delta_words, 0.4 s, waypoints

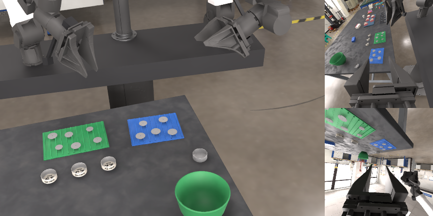R -217 538 905, 70 51 -50, 56 3 83, 37. L 87 477 943, -81 43 -39, -34 19 92, 54. Camera 675, -3 59 80, 100 4 0

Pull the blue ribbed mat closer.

R right 29 down 12 near 21 tipaway 1 ccw 8 tipleft 5 L left 4 down 26 near 46 tipnear 19 cw 17 tipright 16
